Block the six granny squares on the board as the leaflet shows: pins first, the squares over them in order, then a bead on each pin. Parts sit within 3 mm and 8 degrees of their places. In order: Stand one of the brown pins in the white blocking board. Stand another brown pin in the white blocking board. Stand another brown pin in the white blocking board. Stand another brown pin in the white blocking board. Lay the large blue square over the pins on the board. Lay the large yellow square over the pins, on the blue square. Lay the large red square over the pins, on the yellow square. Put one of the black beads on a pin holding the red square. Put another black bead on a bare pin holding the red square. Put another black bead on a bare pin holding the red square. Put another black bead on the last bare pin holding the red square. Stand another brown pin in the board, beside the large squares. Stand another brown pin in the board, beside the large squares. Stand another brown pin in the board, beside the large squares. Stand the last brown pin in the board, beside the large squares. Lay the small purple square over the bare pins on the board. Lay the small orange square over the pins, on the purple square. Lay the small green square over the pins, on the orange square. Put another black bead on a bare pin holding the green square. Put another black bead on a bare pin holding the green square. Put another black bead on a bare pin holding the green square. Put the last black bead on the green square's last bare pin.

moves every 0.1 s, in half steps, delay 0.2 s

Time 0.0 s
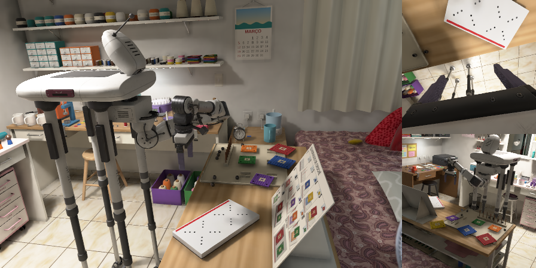C520 R481626519500600500478500402110e517597596

hold
B500503496
B498511487
B497520478
B497524473
B498520477
B499511487
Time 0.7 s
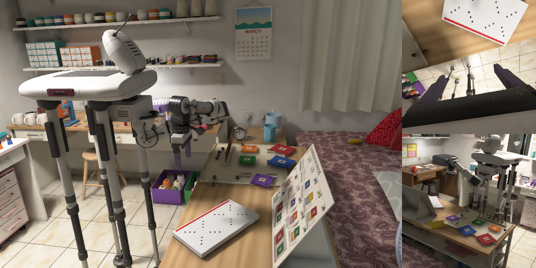C520 R478626520500600500474500403110e517597595

hold
hold
hold
hold
hold
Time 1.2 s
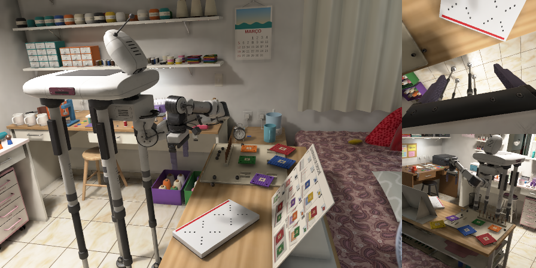C520 R475626521500600500471500404110e517597595

R500498500
R499490493497498503500
R499470482489496506500
R497442471478492510500
R495412461470490515500
R493380456462488523500
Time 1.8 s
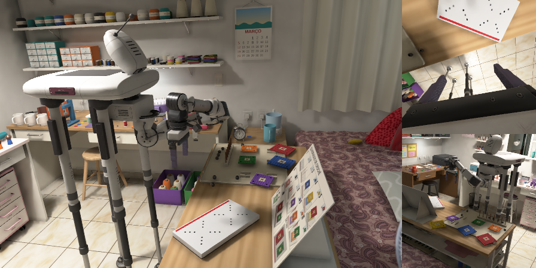C520 R475621518497600494473494404110e517596595

R493350456453488528500
R492318464446488534500
R493288482440490539500e492476514
R496264505435492544500
R500248537431496549500
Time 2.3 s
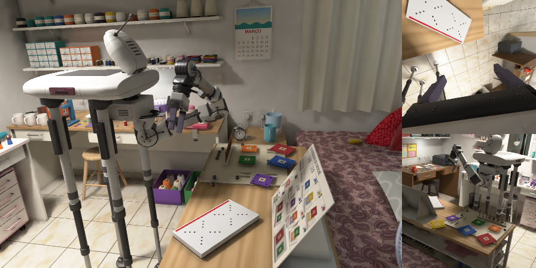C520 R474583508477586454490451413110e516593595

R503240569430500553500
R511244602432506553500
R520256632434512552500
R528280653437516551500e495488513
R536310665442518549500e497492507
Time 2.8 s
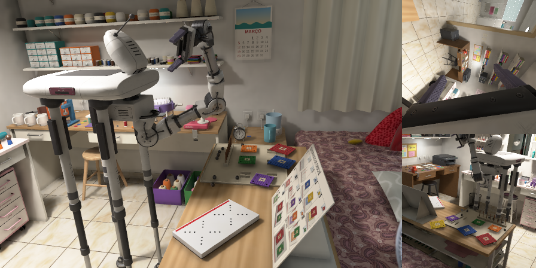C520 R475517525451529418522413456110e514586600

R540342665448520545500e498494506
R542374655455520539500e497494507
R541406637462520532500
R538434610470516524500
R530458578480512517500
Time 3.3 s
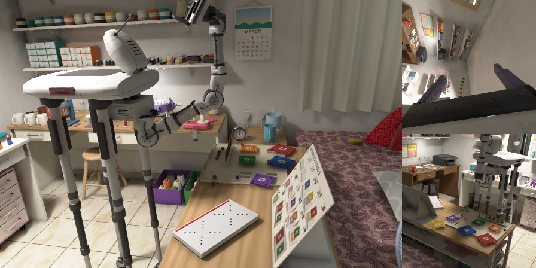C520 R484474566438469428553415491110e512582603

R516476544487508510500
R506490518
hold
hold
hold
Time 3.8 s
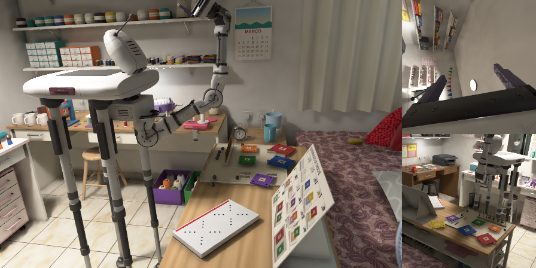C520 R489466580437454438561420498110e511582605

R498500499
R496498498499500502500
R492492499495502502500e502500481
R486486496490502502500e502498470
R477478497488504502500e500498465
R473474502483504504500e500498459
R469470506478506506500e500500450
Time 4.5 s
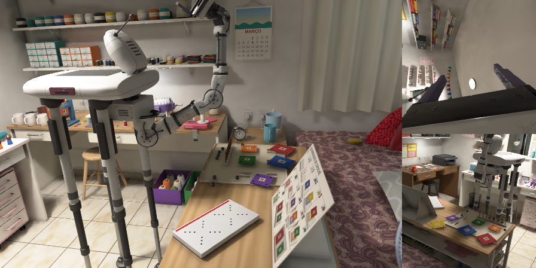C520 R488465580437451440561421500110e512582601

R467466512475508507500e497500442
R464462524470510509500e493496436
R465462537465512511500e489498428
R470466550461514514500e484498421
R477470564457516519500e480498415
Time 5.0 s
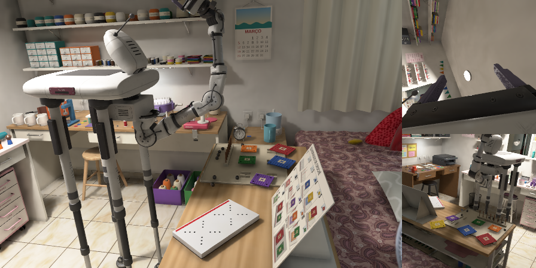C520 R479456583436437456566426512110e511581588

R487478581452520521500e472498412
R502488597449522524500e465498409
R521502609446524529500e457498408
R541522618444526535500e451498407
R564544621442530538500e442498406
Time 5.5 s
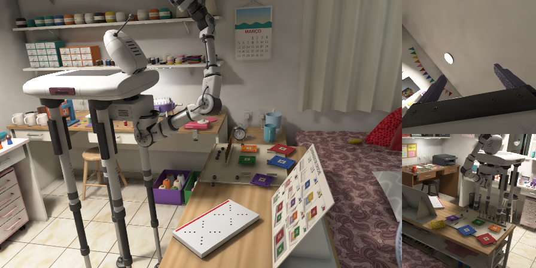C520 R474449601445417495579446527110e505580566

R585568617441532542500e434496409
R603592609439532546500e426496414
R619618594439534550500e419496420
R630642573442534554500e415496424
R632664548444534554500
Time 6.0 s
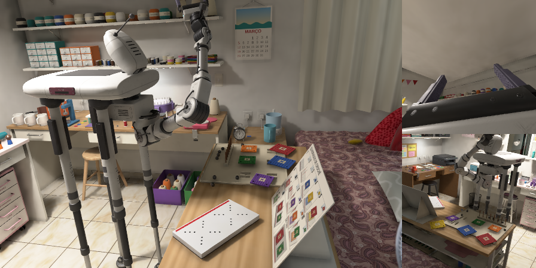C520 R492463632482416551597492521110e490580543

R627682524448532556500
R617694500451532559500
R600700480453530560500e416500458
R581700463458526558500e424506465
R561696448463522556500e423504471
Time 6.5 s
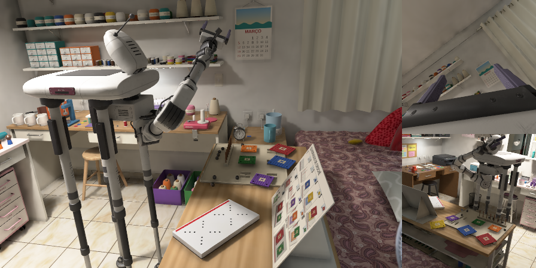C520 R525507643536455582589542484110e466578526

R539686440468520556500e422500478
R520670439473518554500e426496484
R504654439477516549500e433496489
R494636443481514544500e440498492
R486616451485512539500e450498496
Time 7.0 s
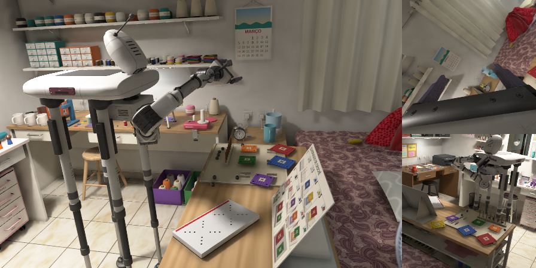C520 R539557630562507578554569452110e446579519

R481594459488508532500e457498499
R482574466491506527500e465496500
R484554476494504519500e476498501
R488534486496504514500
R494516493
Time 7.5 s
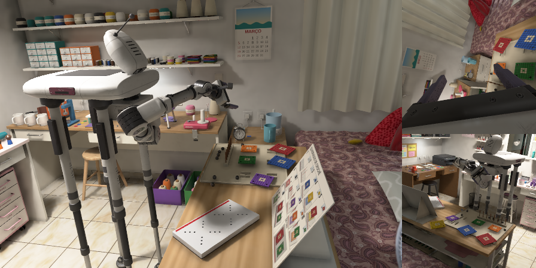C520 R536586617561537570525575439110e432579517

R499504497
hold
hold
hold
R498510504492500508500e509492504
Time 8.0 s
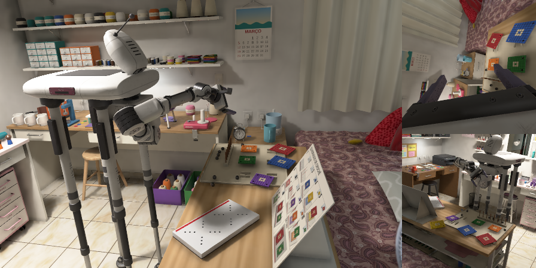C520 R534591615560542568519575437110e430579517

R496526505485502515460e520486509
R496544505479504524460e531484509
R494558504476506527460e539484510
R494566504473506528460e549486512
R493568506473506528460e556492511
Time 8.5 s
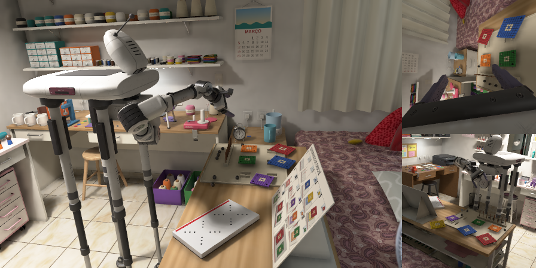C520 R533597616555556561509569429095e434577519

R493570506475506528460e562496513
R492570503475506528460e568500514
R492568503473506528460e574504516
R492568503473504528460e579510519
R492570503473504528500e582516522
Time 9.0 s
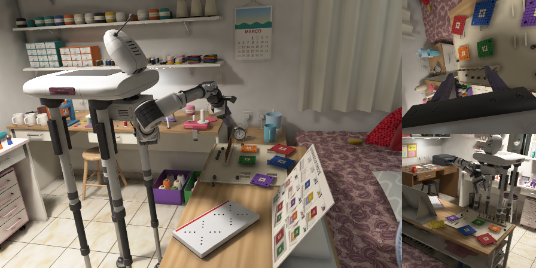C520 R532615617540581542489550414070e449575522

R490568502473506528462e585520525
R490570504473506528500e586528528
R490572504473506528500e587536531
R490574502475506528500e588548533
R492572503476506527500e584554534
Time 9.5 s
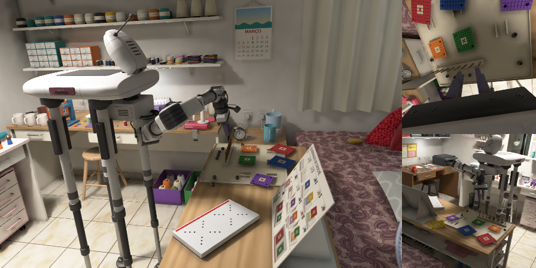C520 R529634618519596519476523406024e471580528

R492566503480504522500e568554529
R494554504485502515500e546536524
R496530500
hold
R500500500500500500500
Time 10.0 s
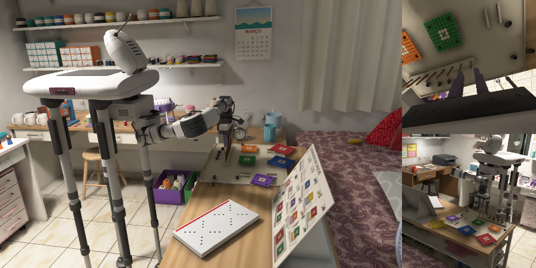C520 R527651619500600500470500405024e490593535

hold
hold
hold
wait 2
R496520498
R491540496500500500490
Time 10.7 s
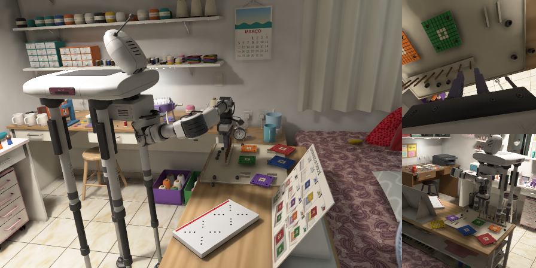C520 R527651619500600500470500405024e490593536

R493548497
R494546498
R497542501
R500536500
R500520500e502502501
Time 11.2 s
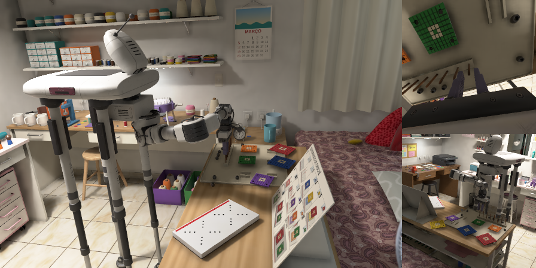C520 R526661618500600500470500405017e491597535

hold
hold
R500500500500500500486
hold
hold
hold
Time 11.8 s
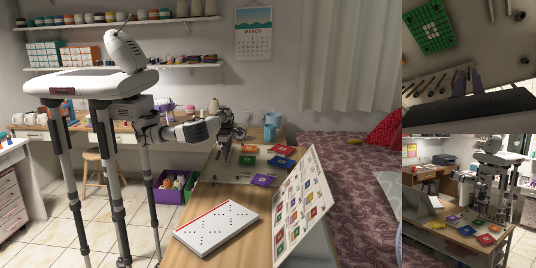C520 R526665618500600500470500405014e491599535

hold
hold
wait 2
R500478500
R500458496
R498454473500504500500
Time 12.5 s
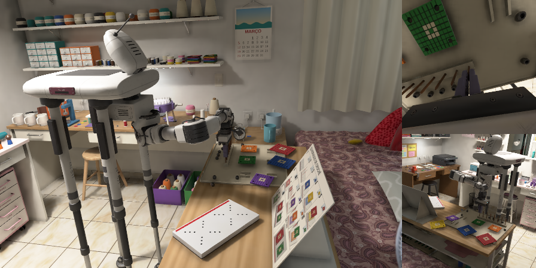C520 R526665618500600500470500405005e491599535

R496464448500506500500
R496476418500510500500e432492449
R495486395500512500500e418498443
R495490385498514499500e410506442
R495494385497514501500e413508450
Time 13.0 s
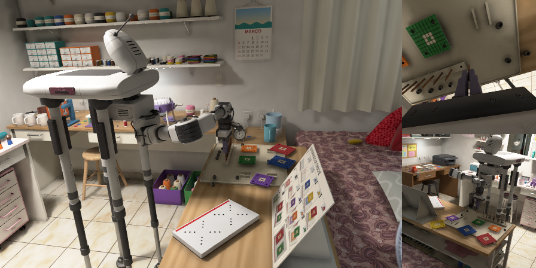C520 R525656608500600500466500406005e482596528

R495496385499514502500e414512457
R495494385500514500500e414510463
R495494385498512499500
R494496387498512499500
R494496387499514502500
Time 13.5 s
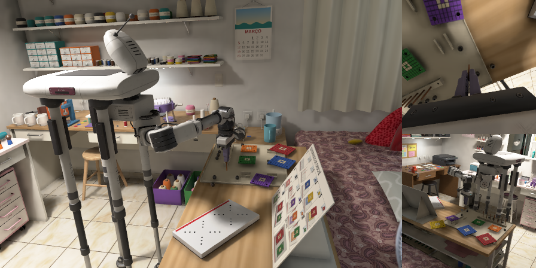C520 R524654578500600501455501411005e459598515

R493496384499514502500e436510486
R495496385498514499500e443504491
R495498385498514499500e449504493
R495498385498514499500e459508495
R495498385500514500500e462506497
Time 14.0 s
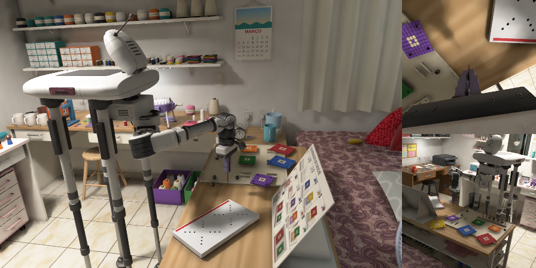C520 R523652547500600500444500417005e440602510

R494498387500514500500e470504498
R494498387497514501500e481504498
R495500385497512501500e487504499
R495500385498512499500e492506499
R495502385498514499500e501510498
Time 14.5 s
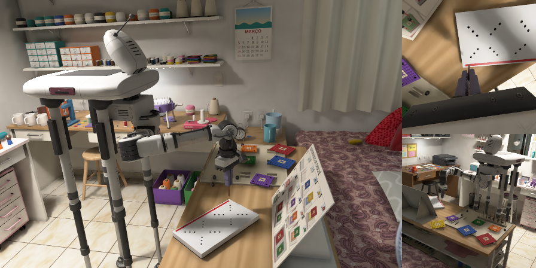C520 R522652517500600500434500425005e432603509

R494504391498514499500e507508499
R496510412498510499500e512508498
R499512436498506499500e512508498
R499510467e507504499
R500504489500502500500
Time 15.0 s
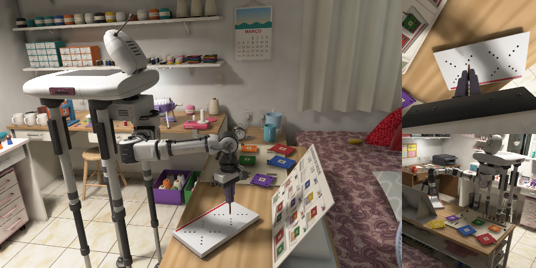C520 R520653489500600500426500433005e432606508

hold
hold
hold
R500500500
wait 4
R501510503
R502520505
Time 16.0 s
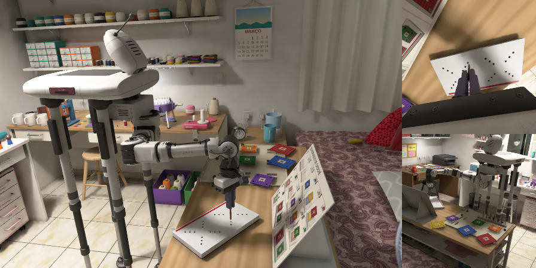C520 R520654484500600500425500434005e433606508

R502524505
R500522504502500501500
R501518503
R502516501
R500516500
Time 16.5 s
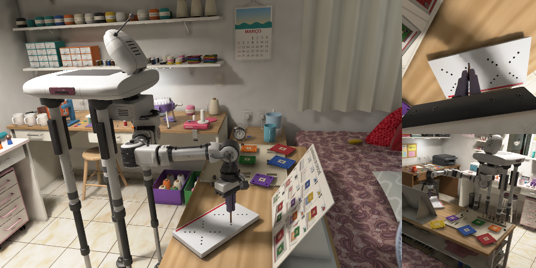C520 R521659485500600501425500434005e433609508

R500518500
R500520500
R500520500
hold
R500504500
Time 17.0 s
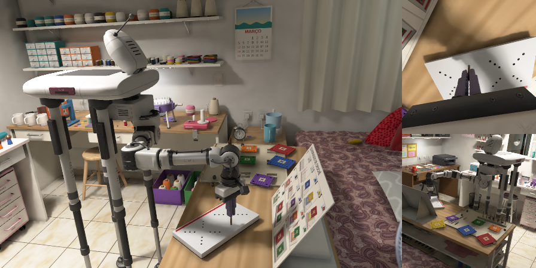C520 R521664485500600501425500434005e433611508

hold
hold
R500500500500500500515
hold
hold
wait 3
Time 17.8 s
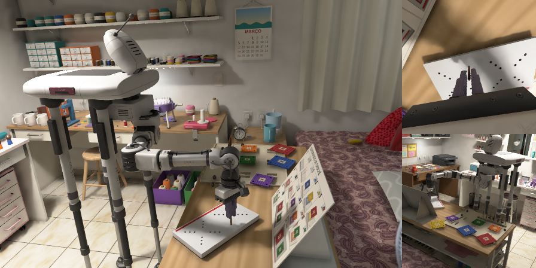C520 R521665485500600501425500434018e433612508

hold
hold
R500476500e497482503
R500454504e503470503
R502444531500496500500e496468505
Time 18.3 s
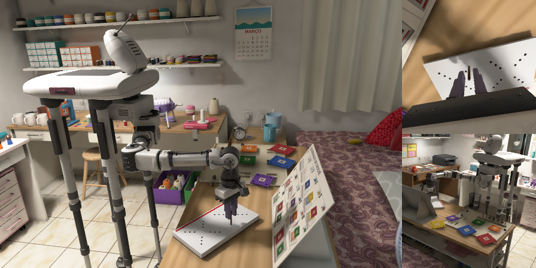C520 R521665485500600501425501434020e433612508

R505450561500492500504e494474504
R504462587500490500500e492478503
R504476602500490500500e492482503
R506486609500488500500e499490502
R508490610500488500500e506490502
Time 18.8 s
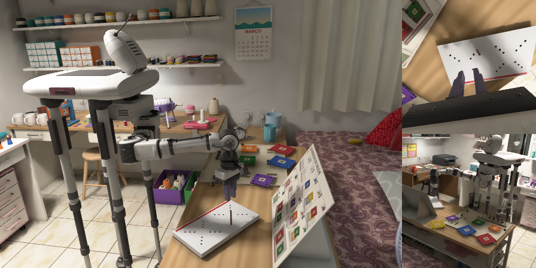C520 R521652499500600500429500430024e432605508

R509494612503488499500e510490502
R507494612502488501500
R507496612502488501500
R507498612502488501500e533492503
R507498612501486498500e541490507
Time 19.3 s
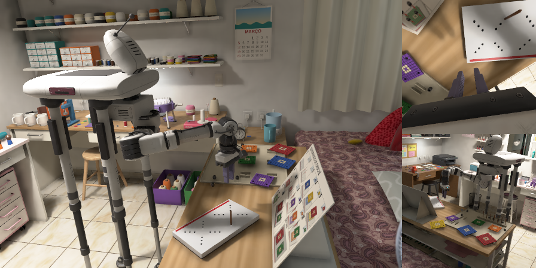C520 R523650529500600500437500423024e434602509

R507498612500486500500e544484508
R507500612502488501500e553490509
R507500612502488501500e558490512
R507500612503488499500e563490516
R508500610501488498500e569484523
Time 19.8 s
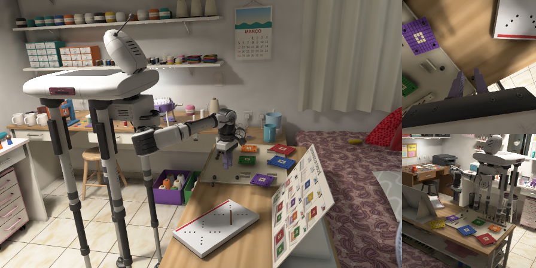C520 R524650558500600500446500416024e445599511

R508500610500488500500e573484527
R505502611500486500500e579486534
R505502611502486501500e579486538
R508502610503488499500
R508502610501488498500
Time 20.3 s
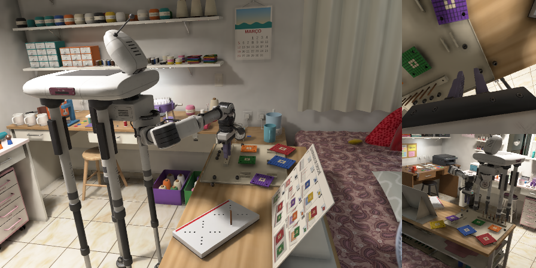C520 R525650587500600500457500410024e464595518

R507504612500488500500
R507506612500488500500e581488565
R505508605502488501500e573488568
R503512584503490499500
R503514560501494498500
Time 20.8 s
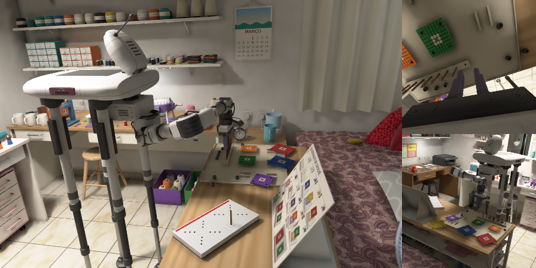C520 R527651617501600500467500406024e486592533

R502510531
R502504510500498500500
R500500500
hold
hold
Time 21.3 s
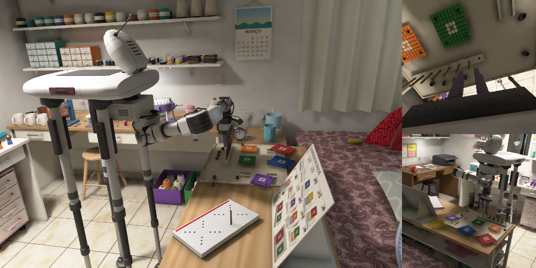C520 R527653627501600500471500404024e495592542

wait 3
R503518499502500501490
R503536499501500503500
R501544498
R500540500
R499534502e504508502
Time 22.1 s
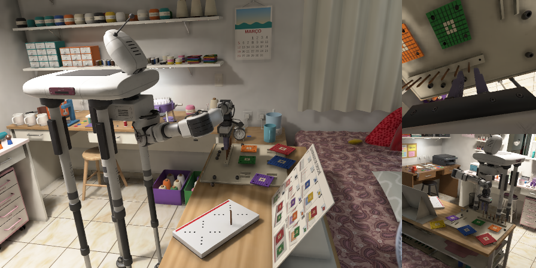C520 R528658627499600501471500404024e496594542

R500528500
R500516500
hold
hold
R500500500500502500486
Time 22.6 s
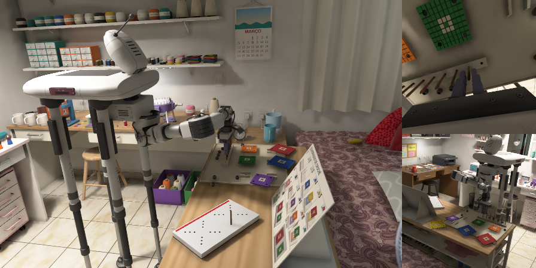C520 R527665627499600501471500404014e497597542

hold
R501500498500500500500
hold
R500500500
hold
hold
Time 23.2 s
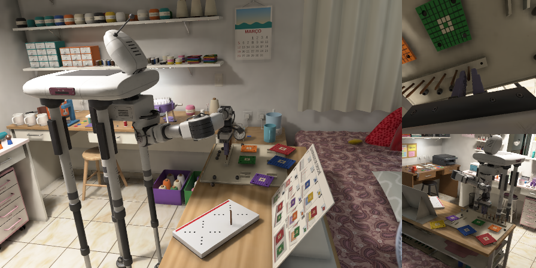C520 R528665627499600501470500405012e497597542

hold
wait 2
R500480500
R500460496
R496456479500502500500
R493464456500506500500
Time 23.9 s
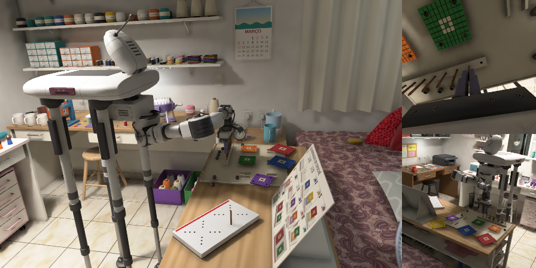C520 R528662627500600501470500404005e497596542

R488476425500510500500e442488447
R483486402500512500500e422492434
R479492391499514502500
R479494391497514501500
R481496392497512501500
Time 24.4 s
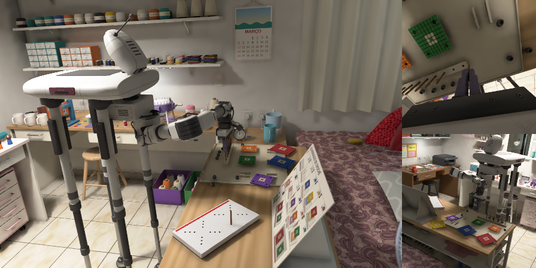C520 R525655610500600501463501407005e485593531

R481496392500512500500e403510448
R481496392500514500500e403508457
R479496391497514501500e406508464
R479498391497514501500e410510472
R481498392500514500500e412514478
